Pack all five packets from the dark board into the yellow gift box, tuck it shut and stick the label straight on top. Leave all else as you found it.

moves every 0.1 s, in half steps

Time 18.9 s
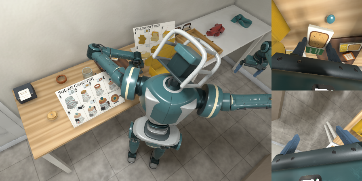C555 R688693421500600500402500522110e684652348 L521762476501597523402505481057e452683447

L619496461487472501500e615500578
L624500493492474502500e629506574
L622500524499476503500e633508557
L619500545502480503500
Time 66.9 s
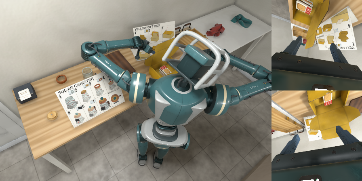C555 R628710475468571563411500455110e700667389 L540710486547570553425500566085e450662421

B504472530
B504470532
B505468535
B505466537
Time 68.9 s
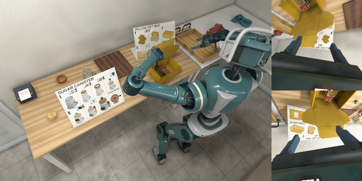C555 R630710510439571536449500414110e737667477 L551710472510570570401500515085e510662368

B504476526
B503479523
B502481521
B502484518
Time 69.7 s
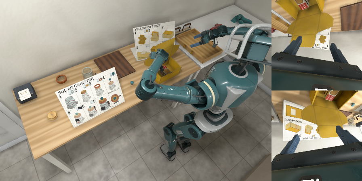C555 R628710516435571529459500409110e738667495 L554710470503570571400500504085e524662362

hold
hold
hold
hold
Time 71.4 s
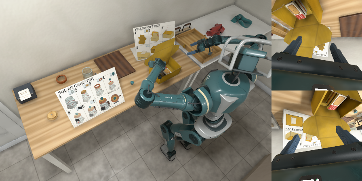C555 R628730516435571529459500409110e738686496 L553730470503570571400500504085e524681362

R500542500e500542500 L500540500e500542500
R500532500e500536500 L500532500e502538499
R500516500e499524498 L500518500e502526499
hold
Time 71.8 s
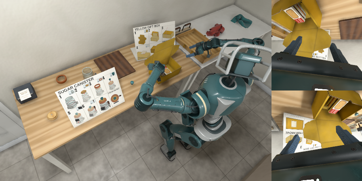C555 R628736516435570529459500409110e738694495 L553737470503570571400500504085e525689362

R500500500
hold
hold
R498502504500500500475 L498502504
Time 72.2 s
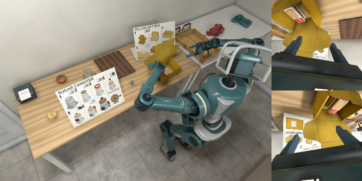C555 R628736516435571529459500409110e738693495 L553737470503570571400500504085e525689362

R484506524 L486506523
R470510544500498500500 L470508544500498500500
R463512555 L462510553
R464512557500498500500 L462510553500498500500
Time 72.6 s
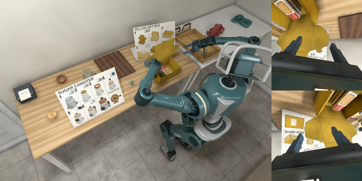C555 R622739526435571528460500408085e732693499 L547738479502571571400500503085e524687368

R463512555500498500500 L468514552500498500500e502488546
R463514551500498500500 L475520548
R464522538 L486528543
R465530523e460500515 L495534538
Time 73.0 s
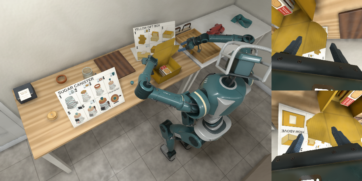C555 R614743536435571527461500408085e723693503 L543744489502571571400500502085e525686379

R465536516e462502514 L500536535
R469536514501500502460e463508513 L501534532500498500460
R480532510500500500460 L503524512500498500460
R494522501500502500460 L504512488500496500460
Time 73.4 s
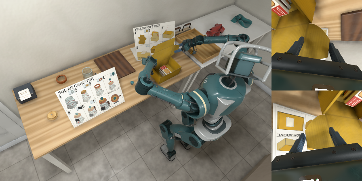C555 R608750538435571527461500408067e715694506 L543750494501571570400500501069e525688386

R510510482500504500460 L515504470500496500460
R522504468500506500460 L524502467500494500460
R518500464500514500464 L529502478500482500462e493518492
R505500466500524500500 L529502490500472500500
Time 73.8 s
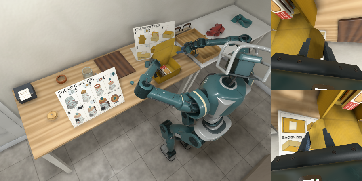C555 R612751533438571533453500412032e718694505 L547750488492571570401500490033e524690382

R498502473498532501500 L523502495502466499500
R495500477498536501500 L521500499502464499500
R495498480501536502500e462492507 L521498499500464500500
R494500483501538502500 L521500499500464500500
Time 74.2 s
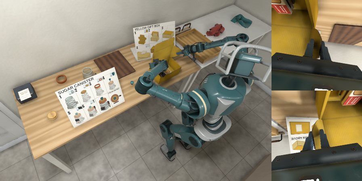C555 R612751528449571549431500427019e713694506 L551750487474571566407500464018e525690390

R492498484500538500500 L519498500500462500500
R490498483497536499500 L518496503497464499500
R492496486489526493500 L515494505488478491500
R490494487479514485500 L515494505476490484500e518476526
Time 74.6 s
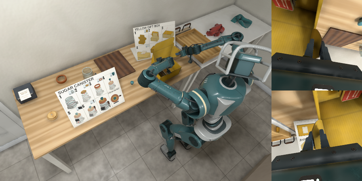C555 R610751525464576554417500445019e703692508 L554750487464576554417500445018e529688400

R488490488471506480500 L515490505471496480500
R489488490469504479500 L516486507470498478500
R490486492469502479500 L513486506469498479500
R489486490469502479500 L511488507469496479500
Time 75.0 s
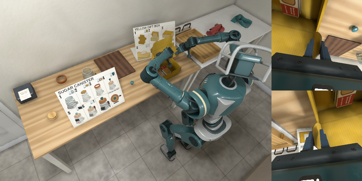C555 R608748523477591536415500447019e695688507 L557747489476591534418500443018e533685405

R489486490469504479500e457492495 L513488506470496478500
R489486490469504479500e454492493 L514486503470498478500
R489484490469502479500 L514486503470498478500
R491484489470502481500 L513486506472498482500
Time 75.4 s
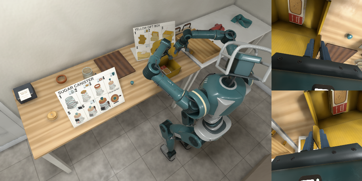C555 R605745521492599512414500449019e685687506 L560744490492599512419501441018e537685412

R493492492482502490500 L508490505484498489500
R498498497495500496500
hold
R500500500500500500481 L500500500500500500482
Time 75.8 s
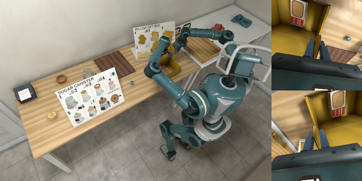C555 R605744520496600507414500449018e681688505 L561743490495600507419500441018e539686416

hold
hold
hold
hold
L500500500500500500500
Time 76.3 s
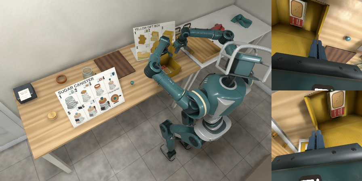C555 R605744520496600507414500449002e681688505 L561743490495600507419500441002e539686416

hold
hold
R506508491512500509500 L506508491511500507500
R513514483524500516500 L513514483523500514500
R516518476526500519500 L516518476526500517500
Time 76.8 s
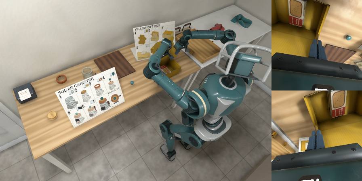C555 R606746518491598517414500449002e686687506 L562745488488598516419500441002e537685412

R514520477526500519500 L515520479526500517500
R514522480526500519500e535490500 L514522480526502517500
R512522481526500519500 L514522480526502517500
R512522481526500519500 L513522483525500515500e494494487
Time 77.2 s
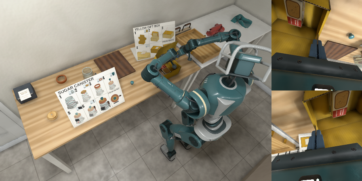C555 R609750514478590537414499450002e694686506 L565749484475590535419501441002e534683406

R510526482525498518500 L513526483525500515500e499498494
R508528483523498519500 L511528484525500515500
R508528486523500519500 L511528487525502515500
R508528486524500520500 L509530488526502517500
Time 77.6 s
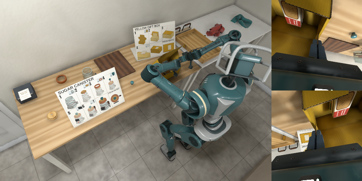C555 R611756511467577554414498449002e695689507 L567755480464577553419502441002e534684407

R506530487524498520500 L510532489526502517500
R505528490523498519500e485530507 L509530492524500513500
R502524492519498516500 L506526494522500513500
R500522493518498515500 L504526495520502514500
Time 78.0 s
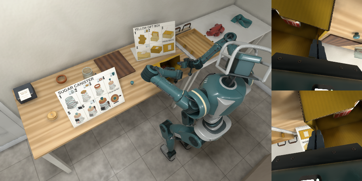C555 R613762509458561567414497449002e692695509 L568761478455560566419503442002e535691413

R501522495517498516500 L505524497519502512500
R500512496511498510500 L503514498513502506500
R500504496502496503524 L503506501504502500524
hold
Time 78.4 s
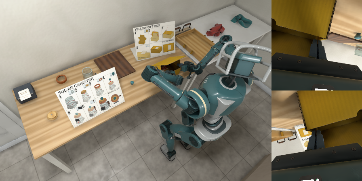C555 R613765508454551573414496449006e689701509 L569764478452551571419504442005e536696416

L500500500500502500500
hold
R501500502500500500500
hold
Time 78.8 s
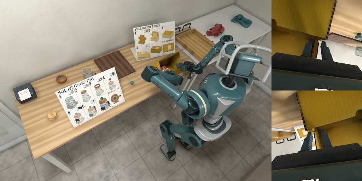C555 R613765508453552572415496448026e690701509 L569764478453551572418504443026e536696416

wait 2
L500500500
R501498497 L499498494499500498500
R501492483500494493500 L489484467494498487500
R502484468501488486500 L474474441489494474500
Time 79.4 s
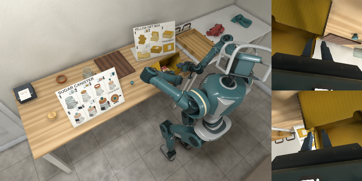C555 R613764505453553570416499445026e690700509 L567762473455557569419508442026e533695412

R500482465501486483500 L439484439483492461500
R496486470501486483500e483466492 L409500450478492452474
R485492476501482478500 L392506460475490447500e468520323
R478498478501476471474 L385504469471486445500e482546359
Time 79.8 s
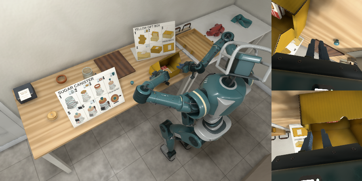C555 R611761499453560564425511435026e686693508 L547761462476580555430525433008e523693376

R476500480501474471500 L382504487471478445500e495534430
R477498481501472471500 L384504509472466447500
R481494481501472471500 L401498546476452453500
R484490482502470473500 L417496579481442460500
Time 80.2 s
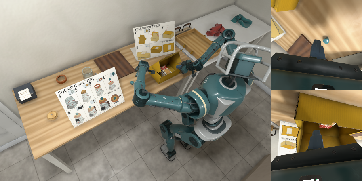C555 R606760494455570555445527421000e682685505 L524761468497594535465531412000e522697373

R489490481502470473500 L440494602488436468500
R492488479503470475500 L458492616494432475500
R494484478506470475500 L479494623496434479500e541502637
R496484479506470475500 L496496624499436479500e553510634
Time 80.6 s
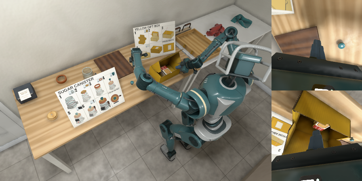C555 R604757490458577547471538412000e681678501 L516760494501596529517529406000e528697401

R498484480504472476500 L520498619499442479500e565518627
R499482479504472476500 L549502608496450481500
R499482479504470476500 L577504589490462487500
R499482482506470475500 L606508567486474492500
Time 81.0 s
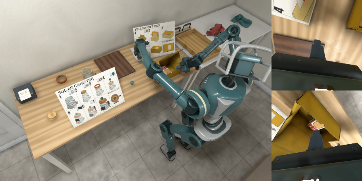C555 R604754486462583541494542410000e680671498 L525760513504596526548521415000e544701427

R498482485506470475500 L623512545483486499500
R496482486506468475500 L625514525479494504500
R494484490505468474500 L627514517477498505500
R490486495505470474500 L628514514476500503500
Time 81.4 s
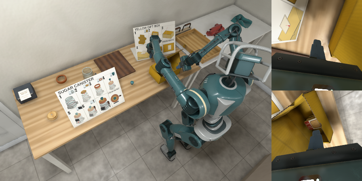C555 R602749483470589536527544414000e679667495 L556763520502600509554507416000e560702440

R487486498506470475500 L611522505480500502500
R487486501508470474500 L583530499486500504500
R488490500505478481500 L546524495492500502500
R496496500502490492500 L519512496
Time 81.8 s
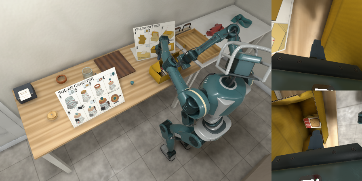C555 R600747482478592534549540423000e675667493 L571768520500600500554500416000e573706446

hold
hold
hold
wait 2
L499498503
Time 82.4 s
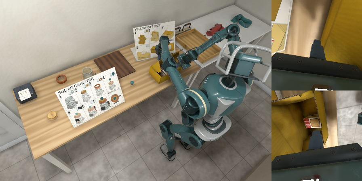C555 R600747483478591534549541423000e675667493 L571768520500600500554500416000e572706445

hold
hold
hold
R499500498 L503512493
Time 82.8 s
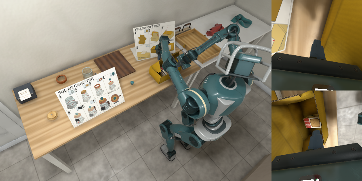C555 R600747483478591534549541423000e675667493 L571768520500600500554500416000e573706446

L508522486
R499502498 L506526487
R501502497 L504526491
R501502497e497494495 L502528496
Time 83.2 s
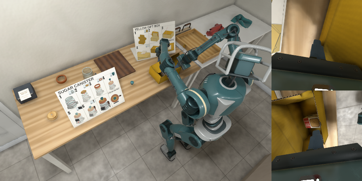C555 R600747482478591534549541423000e674667493 L572773518500600500554500416000e569706444

R499502498 L500530500
R492512507 L500532500
R489524516 L500530500
R489530516 L500520500
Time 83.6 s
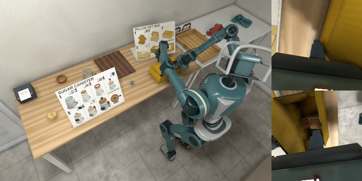C555 R599751484478591534549540423000e673668493 L572778518501600499554499416000e569709444

R494532509 L500512500501500502500
R498536501501498502500
R502544496
R504548495
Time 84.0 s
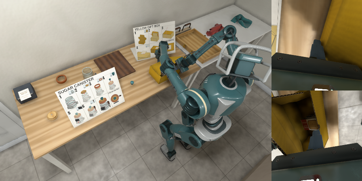C555 R599756483476590537548544425000e670670493 L572779518500600500554500416000e570710444

R503550498e485520507
R500550500492498495500
R498550501490498495500
R501550502488500491500 L504506500
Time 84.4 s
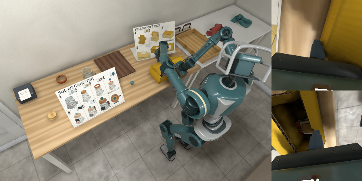C555 R600764482477590536549543424000e666673494 L572779518500600500555499416000e570710444

R501544502486500492500
R502538499483500492500
R502532496481500488500
R503524493479498485500
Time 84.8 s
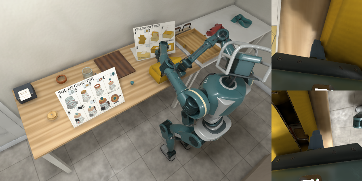C555 R601772481484596525552530420000e665680497 L572779518500600500554500416000e569710444

R503516493476498484500
R502514496474500483500
R500512500472500482500
R496508509475500482500
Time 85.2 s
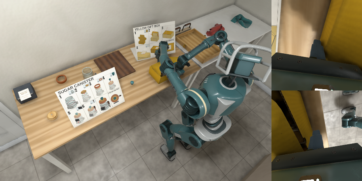C555 R601775480495600507554509417000e666686500 L572779518500600500554500416000e569710444

R492506514480500486500 L500502500501500502500
R495508510488500491500e495516503 L498502504509500506500
R498514501 L495500508516500511500
R502520496 L496498509523500514500e469460484
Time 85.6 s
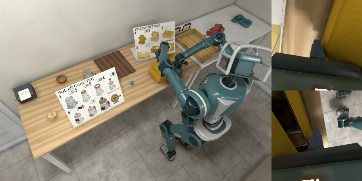C555 R600777481500600501555501416000e665689501 L572778519495600508554509417000e566707443

R503524493 L495498510524500516500
R505526492 L496498509526500517500
R508526490 L496498509526502517500
R509526488 L496498509524502516500
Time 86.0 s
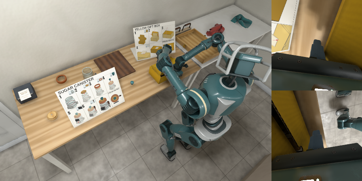C555 R602782479499600501555501416000e664692501 L570777521485596524552528420000e561699440

R511524487497502499500 L495500508524500516500
R506514491 L499502505e493490492
R502504499 L501506502507502503500
L500506500504502502500
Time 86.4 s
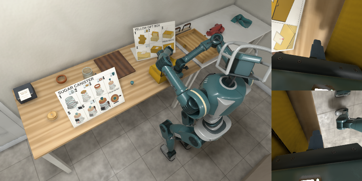C555 R603785477500600500554500416000e664693501 L570776522479592533550539423000e560696438

L500506500
hold
R500496500
R506482491
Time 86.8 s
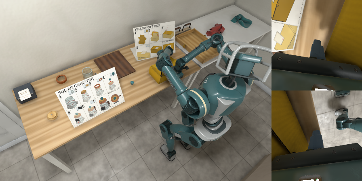C555 R604785476500600500554500416000e664693501 L570776522479592533550540423000e560696438

R513464483e510472497
R511444487e512460493
R500434500 L500504500501500502500
R486456523 L498490504492500495500
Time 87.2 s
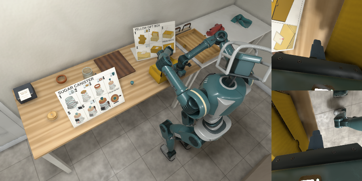C555 R604773475499600500554500416000e667686500 L570776521479592532550538422000e560696438

R473490537 L495474508485500490500
R478522530 L494462509478500487500
R493542511 L496456505478500487530
R499550503 L499428503488500491500
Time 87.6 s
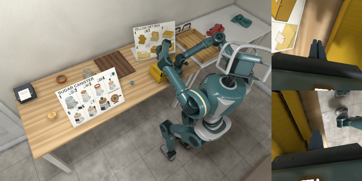C555 R601778480500600500554500416000e666690501 L569767523488598518553521418007e563698440

R500552500e483522499 L498402501
R499546498 L497388499
R500538500 L491392494503498498500
R499530503 L472416477514496492500
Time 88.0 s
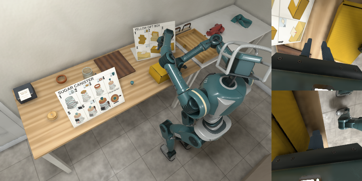C555 R601787480500600500554500416000e663695501 L568743522490597520554522419030e564688438

R498522501 L448446457526494484500
R497512499 L431484441530492477500
R499500498 L432510434528490473500
R501470497 L431496429518492475500e416506392
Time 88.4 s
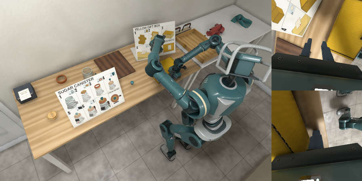C555 R601788481500600500554500416000e662696501 L553740509504592540563528428030e540684417

R502434496 L436464429505496481500
R504414495e521452496 L441434433493498488500
R505412497e522450494 L443424441484500493500
R504404502e525448492 L435428446485498502500
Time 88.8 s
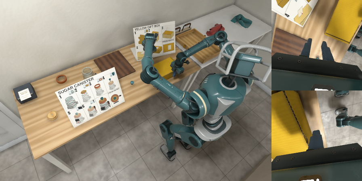C555 R602770480499600500554500416000e667687501 L540726495511593535566520428030e533682402

R505398511501502502500 L421436447487494510500
R509416541499508510500 L410446447492490514500
R515440575498516515500 L403456451495486519500
R515452594497526511500 L398464454499484522500
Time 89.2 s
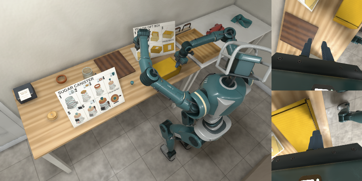C555 R604752491491600499546503411000e679680502 L520715484497595531569525432030e532677395

R512450598496532509500e552494508 L392468453501482525500e496486463
R507442592491530520500e561498508 L388474454504482526500e496488463
R505434586486524532500e574510511 L391474456505482527500
R506428583483520538500e577520512 L391476456505482527500
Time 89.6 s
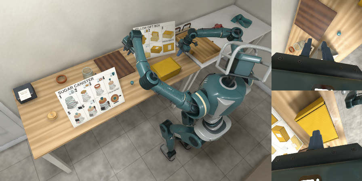C555 R606739511473596495526502404000e693680504 L496709474474591532572541443030e531676387

R504430577484516540500e569524510 L389474455506482529500
R503458547489510525500 L390476454506482529500
L397476457507482526500
R497500499501500502500 L438486475505490516500
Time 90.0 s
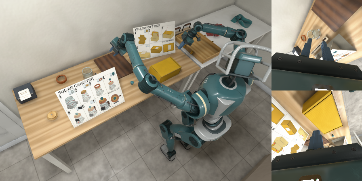C555 R607731519459591491520499402000e702684505 L473704465453583532569556455030e529676382

L479496492501496506500
hold
hold
hold
hold
